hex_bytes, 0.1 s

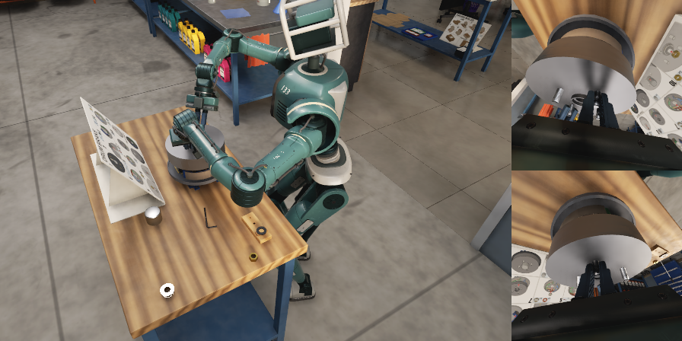R -206 772 1099, -13 84 -52, 96 -1 -27, 11. L -232 773 999, -13 84 53, -97 1 -26, 11. Base. Camera 947, 0 67 75, 100 -1 0

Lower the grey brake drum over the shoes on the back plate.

82F804840800800800FFF828800844800800800FFF800800800
